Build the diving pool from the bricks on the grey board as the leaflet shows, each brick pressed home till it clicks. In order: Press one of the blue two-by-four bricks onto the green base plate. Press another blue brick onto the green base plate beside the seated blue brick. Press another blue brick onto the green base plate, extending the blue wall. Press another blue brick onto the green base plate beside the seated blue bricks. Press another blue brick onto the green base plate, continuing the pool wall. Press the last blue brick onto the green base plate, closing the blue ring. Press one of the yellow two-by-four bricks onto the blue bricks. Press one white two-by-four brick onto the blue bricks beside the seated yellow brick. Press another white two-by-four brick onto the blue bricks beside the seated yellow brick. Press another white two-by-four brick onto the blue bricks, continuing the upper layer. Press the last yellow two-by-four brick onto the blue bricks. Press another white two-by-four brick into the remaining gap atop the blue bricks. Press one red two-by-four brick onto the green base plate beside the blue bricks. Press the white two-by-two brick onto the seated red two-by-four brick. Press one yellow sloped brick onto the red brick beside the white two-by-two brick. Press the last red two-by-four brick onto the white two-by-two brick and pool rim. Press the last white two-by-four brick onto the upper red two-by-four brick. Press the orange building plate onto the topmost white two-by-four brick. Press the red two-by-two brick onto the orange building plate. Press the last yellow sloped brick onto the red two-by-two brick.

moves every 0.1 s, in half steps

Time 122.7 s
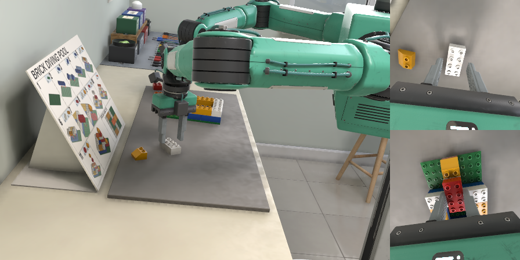C522 R505617609498600500511500599031e569550676 L499624532500600501584499554046e520546443

R503520499 L500524500
R502502501 L500516500e498500505
R502498501 Le498494505
hold
hold
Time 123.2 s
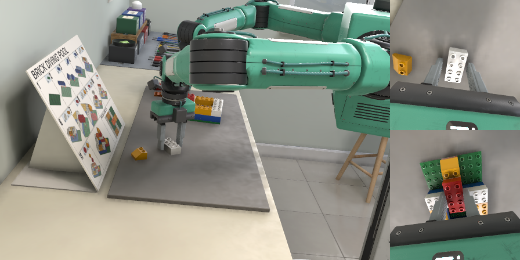C522 R505617609499600500511500599031e569550677 L498628532500600501584499554046e519546444

hold
hold
R503498499499500497516 L502500501500500500460
L502500501500500500460
L502498501499500502460
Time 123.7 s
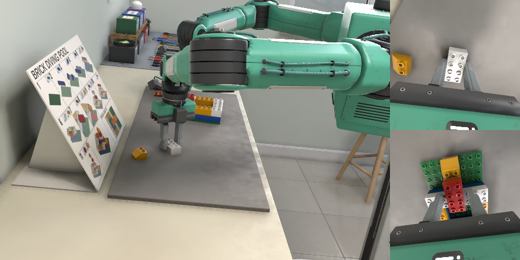C522 R505617609499600500511500599047e569550676 L498628532500600501584499554030e519546444

hold
R504494502 L502496501500500500500
R502476501 L503482508500498500500
R501454503 L505464524500492500500
R495434515500498500500 L508448556500480500500
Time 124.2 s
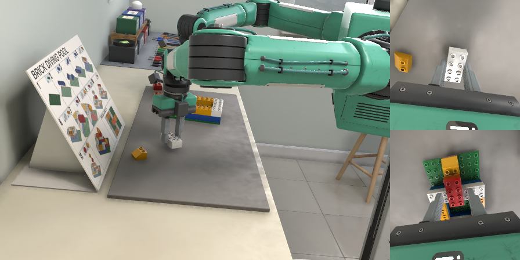C522 R505610610500600500511500599047e569548677 L499623536500600500582500558030e519545445

R486428536500496500500 L511442588500470500500
R471460570500492500500e516480514 L513444609498466499500
R458500599500490500500 L513450618500462500500e473476610
R452532612500488500500 L513454619500460500500e479478611
R454548609500488500500 L513458619502460501500e486480616
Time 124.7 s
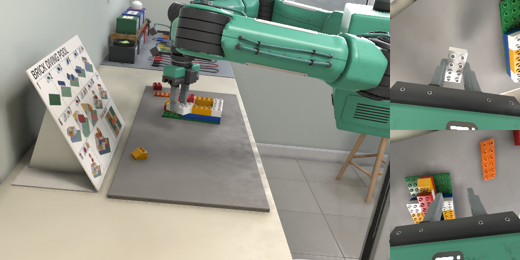C522 R495608632500600500502500600047e574545681 L502609566501600500557500582030e512538471

R456558603502488501500 L514466620502460501500
R458560595501490503500 L514470620502460501500
R467550573501492503500 L514476620500458500500
R481534546 L514482620502458501500
R491516520502498501500 L515498609501462503500
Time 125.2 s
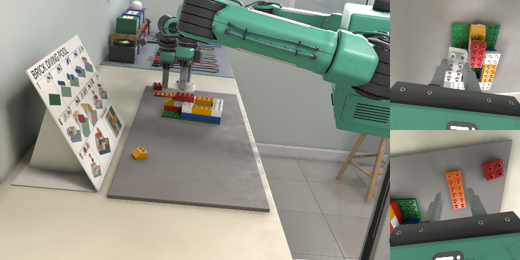C522 R486620653500600500495500600047e574553682 L506603599501600500522500598030e512535503

L512514591501468503500
L507528553502482501500e514518561
L501534518502494501500
L498522499
hold
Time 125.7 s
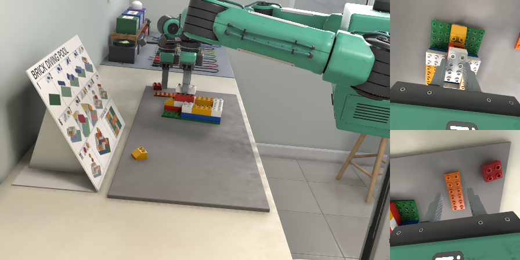C522 R486621653499600500495500600047e574553682 L507609610500600500510500600030e515539517

hold
R503498499
hold
hold
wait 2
R502498496 L502498495
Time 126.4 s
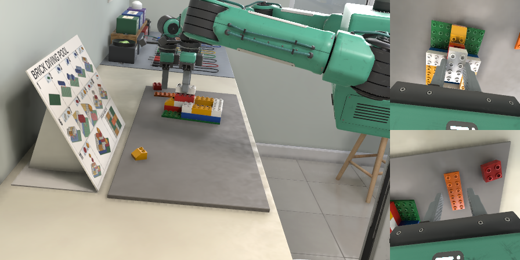C522 R486621653499600500495500600047e574553682 L507609610500600500510500599030e515539517

R501496494 L501498494
L501498494
hold
hold
hold
L500506500
